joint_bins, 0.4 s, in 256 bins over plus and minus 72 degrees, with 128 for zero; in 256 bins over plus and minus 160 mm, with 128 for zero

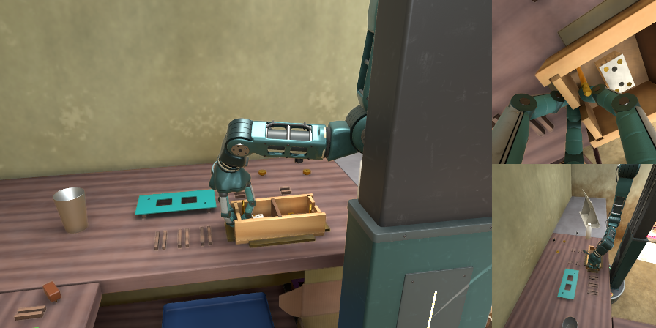R joints -78 -3 96 -30 -72 -129, 194 293 36, -1 -8 -100, -86 -50 5, 6, tips 0 -10 151, 13 8 153, -8 5 152. Torso joints 837. Base. Camera -621 358 534, 91 -11 -39, -13 -99 -3

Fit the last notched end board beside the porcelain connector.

128 128 129 128 127 128 45 128 114 132 142 136 133 112 138 133 128 128 128 128
